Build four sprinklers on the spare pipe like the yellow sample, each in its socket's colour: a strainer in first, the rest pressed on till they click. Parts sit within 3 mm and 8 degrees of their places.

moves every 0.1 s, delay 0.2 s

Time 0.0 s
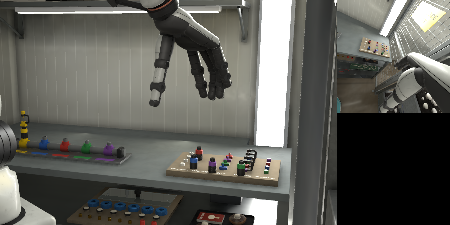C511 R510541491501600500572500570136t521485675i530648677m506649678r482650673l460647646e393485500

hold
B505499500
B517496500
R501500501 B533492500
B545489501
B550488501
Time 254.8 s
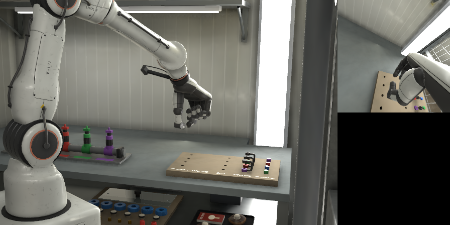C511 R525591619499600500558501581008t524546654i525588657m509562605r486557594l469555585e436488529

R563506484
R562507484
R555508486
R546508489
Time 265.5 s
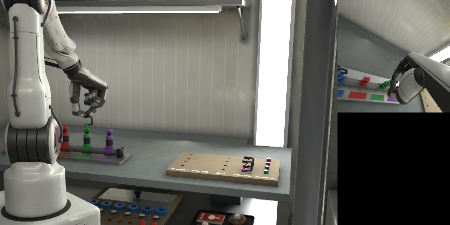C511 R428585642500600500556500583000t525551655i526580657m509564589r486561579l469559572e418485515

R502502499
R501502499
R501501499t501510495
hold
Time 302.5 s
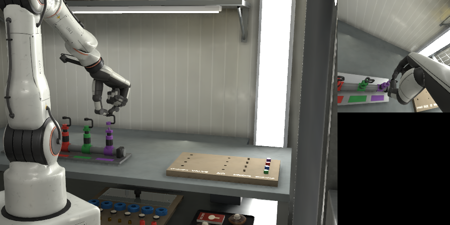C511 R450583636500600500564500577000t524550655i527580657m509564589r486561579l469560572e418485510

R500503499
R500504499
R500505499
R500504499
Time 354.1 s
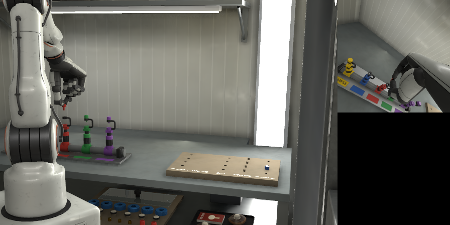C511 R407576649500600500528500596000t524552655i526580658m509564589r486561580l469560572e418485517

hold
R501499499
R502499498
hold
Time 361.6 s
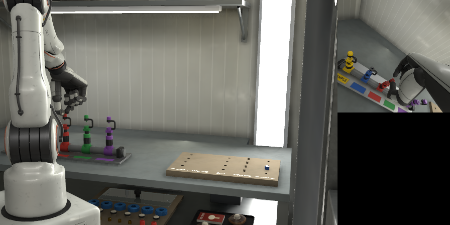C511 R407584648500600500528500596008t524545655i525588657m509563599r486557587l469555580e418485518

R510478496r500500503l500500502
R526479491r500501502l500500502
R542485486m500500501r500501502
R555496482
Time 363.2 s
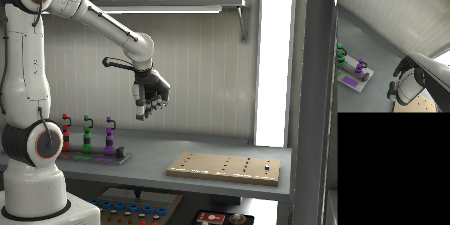C511 R489585623499600501528500596008t524545655i525588656m509561605r486557593l469555585e422485518

R561510479500500499500
R561510480
R561510480
R560511480
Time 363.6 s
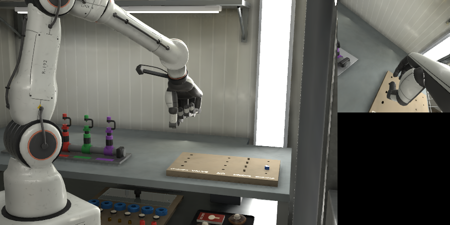C511 R517589614499600501528500596008t524545655i525588656m509561605r486557593l469555585e436488526

R560510480
R560510481500500499500
R561510480
R560510480
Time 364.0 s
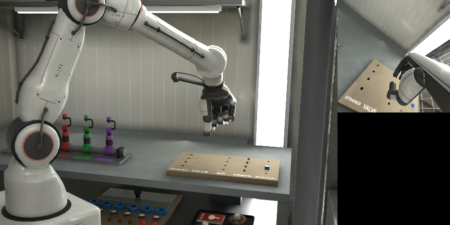C511 R544594605499600500527500596008t524545655i525588656m509561605r486557593l469555585e455495531

R558509481
R553510483
R545510486
R533507490
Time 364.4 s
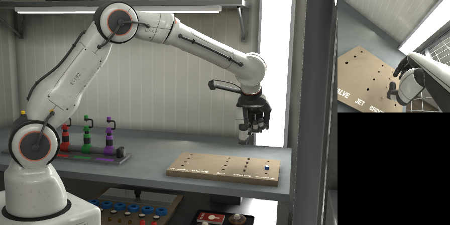C511 R570599597499600500527500596008t524545655i525588656m509561605r486557593l469555585e475508533

R521504493
R509502497
R501500500
hold
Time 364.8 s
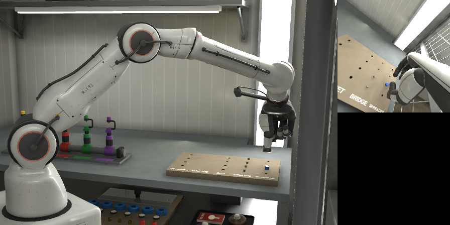C511 R584603592499600500527500596008t524545655i525588656m509561605r486557593l469555585e483515532

R499498501
hold
hold
hold
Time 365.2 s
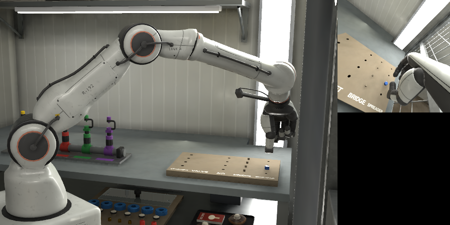C511 R584603593500600500527500596008t524545655i525588656m509561605r486557593l469555585e483515533

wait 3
R498508500
R497518501
R497525501t500503498i500498499m500500499l501501499
R498524501t500502499i500498500m500501500l501500500
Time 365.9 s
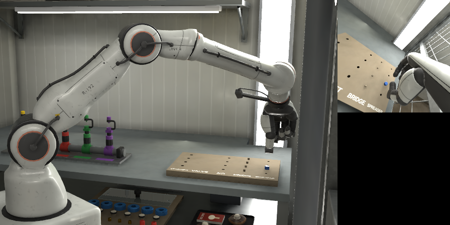C511 R584605593500600500528500596008t524545655i525588656m509561605r486557593l469555585e483516533

R499520500
R499515500t501504499i501496499m500500498r500501497l500500498
R499507500t500500501i500499500m500500501r500500501l500501500
Rt500501500i500498499m500500501r499500500l500501500
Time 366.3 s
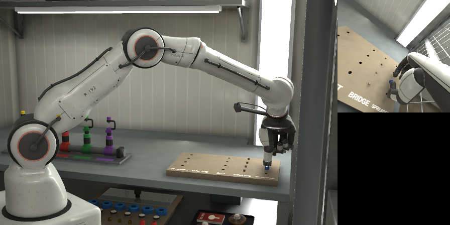C511 R583615593500600500527500596005t525548654i525587657m509562605r486557593l470555585e485518534

Rt499499501i499500501r500500502l500500501
hold
Rt500504500i501496500
Rt500505500i501494500
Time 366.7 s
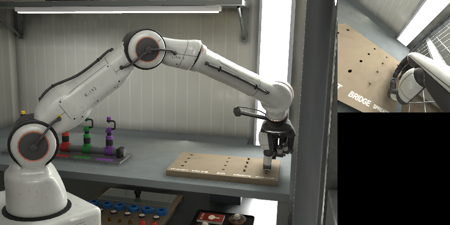C511 R583617594500600500527500596004t524549655i525586657m509561605r486557594l470556584e485518534

hold
Rt500499500i500495500m500500501
Rt500501499i500498499
Rt501505497i501495497m500500497r500500497l501500498
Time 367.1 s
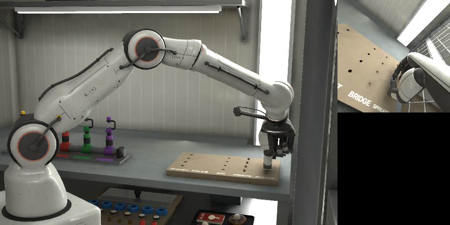C511 R583616593500600500528500596000t524551655i526581657m509561605r486557594l470556585e485518534

Rt501509496i501493496m500499495r500500496l501500496
Rt501509496i501492496m500500495r500500496
Rt501510495i501491495m500500495r500500496l501501496
Rt501507497i501494497m500500495r499500496l501501496
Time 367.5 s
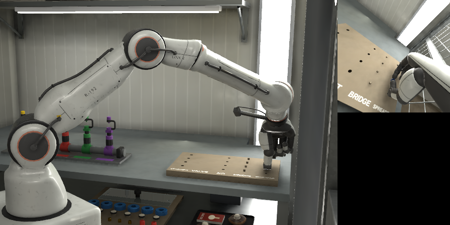C511 R583617594500600500527500596000t524551655i526580657m509561601r486557590l470556581e485518534

Rt501505498i501496498m500500496r499500496
Rm500500496r500501496l500501497
Rm500500496r500501496l500501497
Rm500501497l500501497
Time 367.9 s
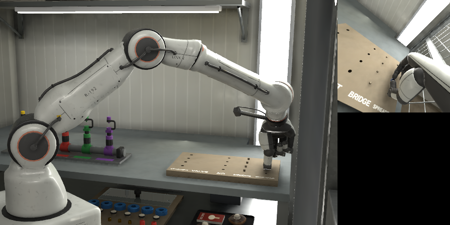C511 R583617593500600500527500596000t524551655i526580657m509561595r486557585l470557577e485518534

Rt500505498m500502498r499501498l500501498
R498499500
Rm500501499r500502499
R498499500
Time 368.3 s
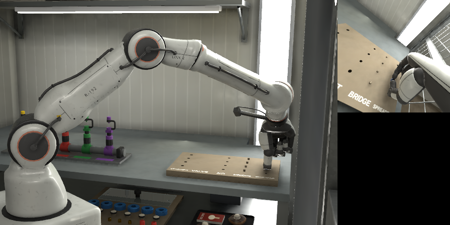C511 R583617594500600500528500596000t524551655i526580657m509563591r486558582l469559574e485518534

Rr500502499
hold
hold
R499496500
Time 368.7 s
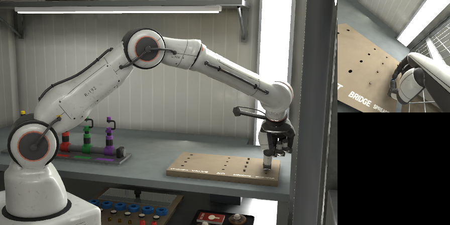C511 R583617594500600500528500596000t524551655i526580657m509563591r486560581l469559574e485518534

R499492500
R499488499
R498485499
R496480500
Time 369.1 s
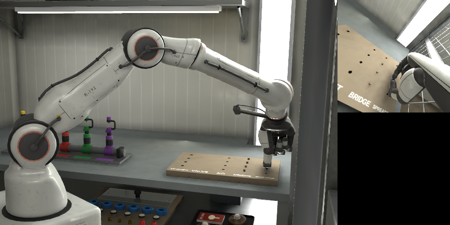C511 R583614594500600500527500596000t524551655i526580657m509563591r486560581l469559574e484517533

R491474503
R477470507
R462470511
R450474515t502506497i501495497m500500499r499501499l500500499
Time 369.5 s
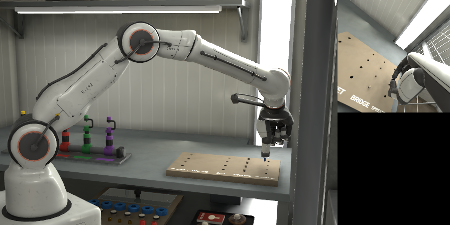C511 R578604595500600501528499596000t524551655i526580657m509563591r486560581l469559574e478511533

R442480518t502507497i501494497
R439484519t501508497i501493497r500501499l500501499
R438486519t501509496i501492496
R437487519m500501499r500500499
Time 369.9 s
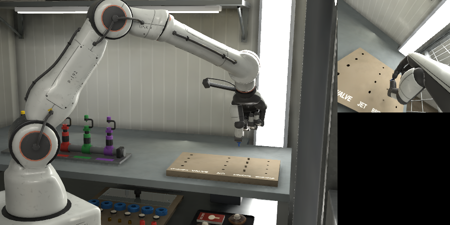C511 R555595602501600501528499596000t525551655i526580657m509563590r485561580l469559573e459497532

R438487519t501510495i502491495
R439487519
R439487519
R438486519
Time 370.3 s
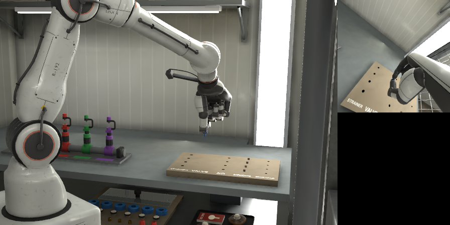C511 R527589611501600500528499596000t525551655i526580657m509564589r486561579l468560572e439489527

R438486519
R438487518
R439487518
R439486519
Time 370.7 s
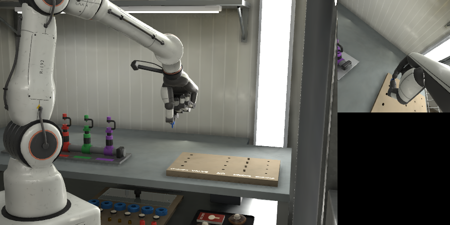C511 R500583620501600500528499596000t525551655i526580657m509564589r486561579l468560572e424485519

R439486519
R440487518
R439487518
R440487519500500501500
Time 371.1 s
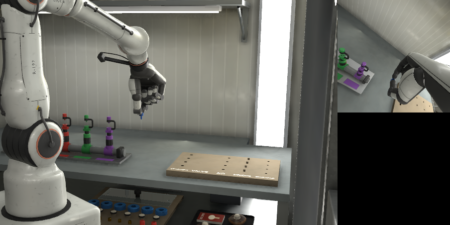C511 R473578628501600500528499596000t525551655i526580657m509564589r486561579l468560572e416485510

R440486519
R439486519
R439487519
R439487520
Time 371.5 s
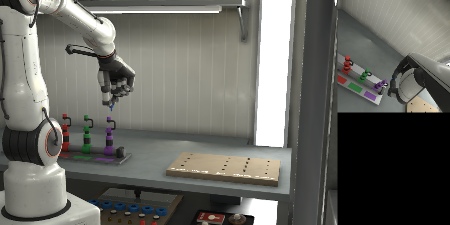C511 R446572636501600500528499596000t525551655i526580657m509564589r486561579l468560572e416486505

R439487519
R439487519
R440489519
R440495519
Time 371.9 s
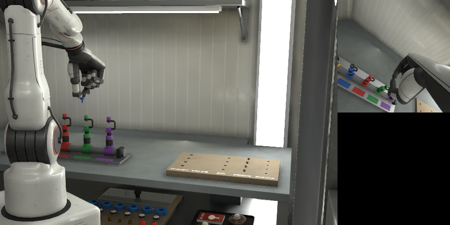C511 R418567645501600500528499596000t525551655i526580657m509564589r486561579l468560572e419485510

R441503518
R449514516
R461523512
R476524507
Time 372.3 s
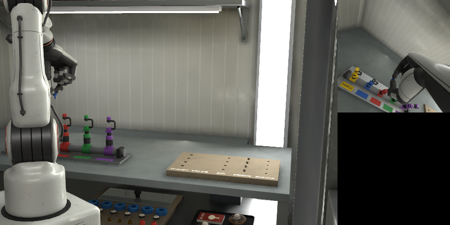C511 R393568653501600500528500596000t525551655i526580657m509564589r486561579l468560572e416485522

R488519503
R496510501
R500503500t500508496i501492496
Rt500505497i501495497
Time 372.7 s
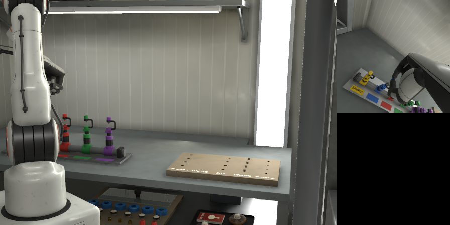C511 R385576656500600500528500596000t525551655i526580657m509564589r486561579l468560572e414486527

Rt500505498
Rm500499501
Rl501499501
R502499499r500500501
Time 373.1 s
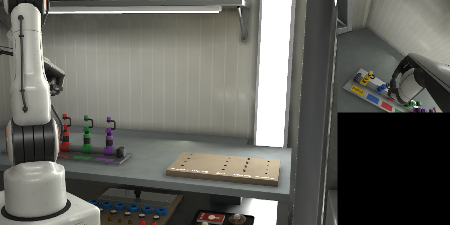C511 R385576656500600500528500596000t524551655i526580657m509564589r486561579l468560572e414486527

hold
hold
R501499499
hold
